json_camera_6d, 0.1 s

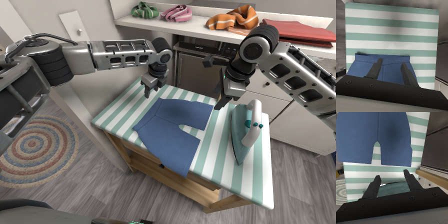R 180 -48 456, -8 47 88, 14 -87 48, 63. L -75 -92 572, -26 48 84, 60 -60 53, 51. Base. Head 9 49. Camera 1353, 0 -66 -75
{"right": {"position": [0.180, -0.048, 0.456], "rotation": [-0.987, -0.158, -0.002, 0.138, -0.869, 0.476], "gripper": 0.063}, "left": {"position": [-0.075, -0.092, 0.572], "rotation": [-0.756, -0.641, 0.133, 0.601, -0.600, 0.528], "gripper": 0.051}, "base": [0.000, 0.000, 0.000], "head": [0.149, 0.850]}

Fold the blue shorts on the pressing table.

{"right": {"position": [0.170, -0.042, 0.475], "rotation": [-0.961, -0.269, 0.061, 0.262, -0.824, 0.502], "gripper": 0.059}, "left": {"position": [-0.071, -0.088, 0.586], "rotation": [-0.751, -0.646, 0.138, 0.608, -0.596, 0.524], "gripper": 0.051}, "base": [0.000, 0.000, 0.000], "head": [0.149, 0.849]}
